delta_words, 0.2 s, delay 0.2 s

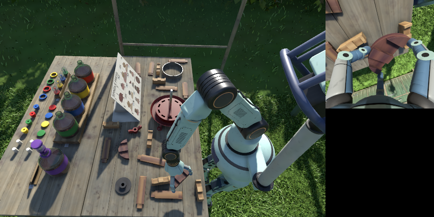R 99 1033 354, 18 97 -13, 66 -22 -71, 102, tips 0 -32 148, 61 38 147, -61 38 147. Base. Camera 1165, 2 79 61, 100 -3 0

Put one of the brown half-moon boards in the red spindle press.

R right 18 up 5 away 98 tipaway 3 cw 31 tipright 7 close 15t500514496i498491501m502491501 B500500500
